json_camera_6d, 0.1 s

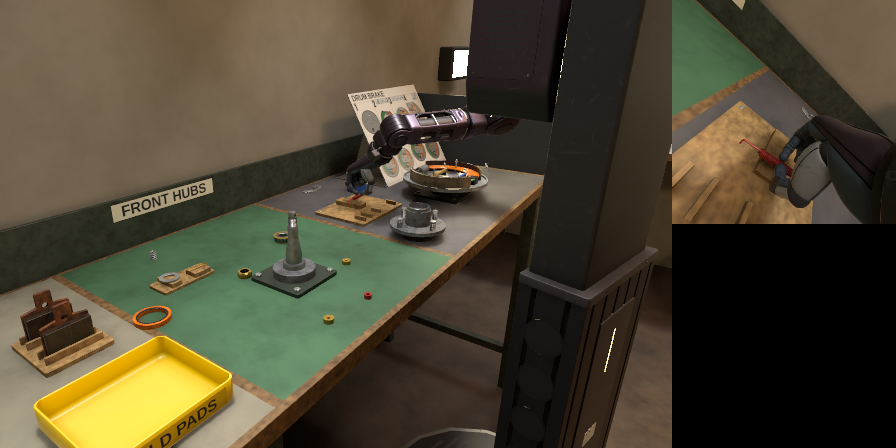R 59 -74 1227, 0 93 36, -77 -23 60, 1, tips 14 26 91, 16 44 92, 6 36 55, -8 34 50, -18 33 45. Base. Camera 412, 0 -93 -36
{"arm": {"position": [0.059, -0.074, 1.227], "rotation": [-0.638, 0.283, -0.716, -0.770, -0.229, 0.595], "gripper": 0.001, "thumb": [0.014, 0.026, 0.091], "index": [0.016, 0.044, 0.092], "middle": [0.006, 0.036, 0.055], "ring": [-0.008, 0.034, 0.050], "little": [-0.018, 0.033, 0.045]}, "base": [0.000, 0.000, 0.000]}

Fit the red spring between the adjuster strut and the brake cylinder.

{"arm": {"position": [0.064, -0.078, 1.230], "rotation": [-0.638, 0.282, -0.717, -0.770, -0.229, 0.595], "gripper": 0.000, "thumb": [0.015, 0.031, 0.088], "index": [0.017, 0.040, 0.089], "middle": [0.006, 0.036, 0.055], "ring": [-0.008, 0.034, 0.049], "little": [-0.018, 0.033, 0.044]}, "base": [0.000, 0.000, 0.000]}
